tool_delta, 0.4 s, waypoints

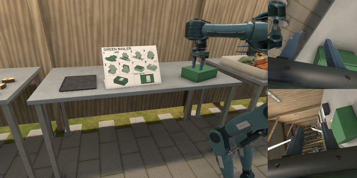R 909 254 1401, -96 7 29, 7 100 -1, 36. L 438 319 1059, 0 100 -1, -51 1 86, 50. Base. Camera 475, 0 42 91, 100 -1 0

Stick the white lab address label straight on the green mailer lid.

R500500501 L500500500500500500500 B539528564
